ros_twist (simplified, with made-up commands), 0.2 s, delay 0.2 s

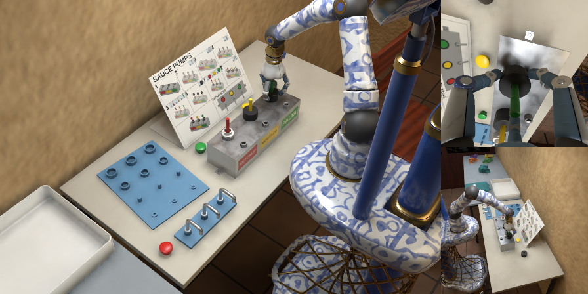R 484 -163 933, 0 -1 -100, -95 30 0, 52, tips 0 -33 147, 30 17 147, -30 18 147. Base. Camera -317 1070 2153, 45 -53 -72, -77 -64 -1

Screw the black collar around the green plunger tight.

twist: {linear: {x: 0.001, y: 0.000, z: -0.002}, angular: {x: 0.03, y: -0.04, z: -1.56}}
gripper: {position: 0.035}
thumb: {thumb_x: 0.000, thumb_y: 0.000, thumb_z: 0.000}
index: {index_x: -0.011, index_y: -0.006, index_z: -0.001}
middle: {middle_x: 0.000, middle_y: 0.000, middle_z: 0.000}
cmd_vel: {linear: {x: 0.000, y: 0.000}, angular: {z: 0.00}}
